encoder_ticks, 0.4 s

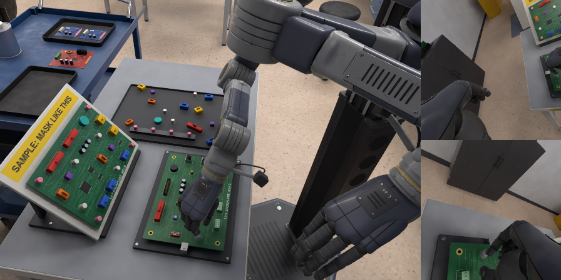R joints -14 34 -51 73 6 -63 35, 457 158 54, 1 1 -100, 85 53 2, 9, tips 15 29 124, 15 63 125, 7 43 74, -10 40 66, -21 40 59. L joints -10 104 84 127 -72 -102 -114, 327 382 308, 0 0 -100, -100 0 0, 96, tips 15 12 123, 21 -106 124, 4 -106 125, -13 -107 122, -28 -104 102. Torso joints 709. Base. Camera 596 540 751, -26 -66 -70, -94 33 4
1886,2437,1463,2878,2113,1333,2445,9,15,29,124,15,63,125,7,43,74,-10,40,66,-21,40,59,1929,3236,3005,3490,1234,885,751,96,15,12,123,21,-106,124,4,-106,125,-13,-107,122,-28,-104,102,709,0,0,2048

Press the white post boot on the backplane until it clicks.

1883,2439,1466,2867,2122,1329,2439,11,15,29,124,15,67,126,7,43,74,-10,40,66,-21,40,59,1927,3235,3005,3487,1235,887,756,96,15,12,123,21,-106,124,4,-106,125,-13,-107,122,-28,-104,102,708,0,0,2048
